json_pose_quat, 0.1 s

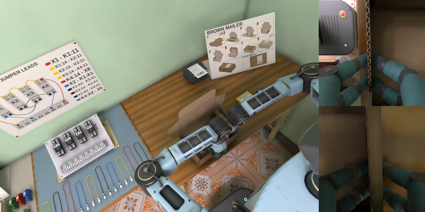R 402 -122 22, 20 -8 -98, 0 -100 8, 3, tips 19 -9 126, 19 10 127, -19 11 127, -19 -9 125. L 345 9 50, 2 0 -100, 100 1 2, 0, tips 19 4 130, 19 -9 130, -19 -8 130, -19 5 130. Base. Camera 105 281 888, 59 -18 -79, -50 -85 -18
{"right": {"position": [0.402, -0.122, 0.022], "rotation": [0.040, 0.994, 0.002, 0.100], "gripper": 0.003, "thumb": [0.019, -0.009, 0.126], "index": [0.019, 0.010, 0.127], "middle": [-0.019, 0.011, 0.127], "ring": [-0.019, -0.009, 0.125]}, "left": {"position": [0.345, 0.009, 0.050], "rotation": [0.007, 0.705, 0.709, 0.009], "gripper": 0.000, "thumb": [0.019, 0.004, 0.130], "index": [0.019, -0.009, 0.130], "middle": [-0.019, -0.008, 0.130], "ring": [-0.019, 0.005, 0.130]}, "base": [0.000, 0.000, 0.000]}

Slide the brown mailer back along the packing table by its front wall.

{"right": {"position": [0.402, -0.122, 0.012], "rotation": [0.036, 0.995, 0.003, 0.094], "gripper": 0.000, "thumb": [0.019, -0.002, 0.123], "index": [0.019, -0.004, 0.120], "middle": [-0.019, -0.003, 0.121], "ring": [-0.019, -0.001, 0.122]}, "left": {"position": [0.344, 0.010, 0.047], "rotation": [0.005, 0.704, 0.711, 0.007], "thumb": [0.019, -0.017, 0.118], "index": [0.019, 0.019, 0.113], "middle": [-0.019, 0.021, 0.112], "ring": [-0.019, -0.021, 0.112]}}
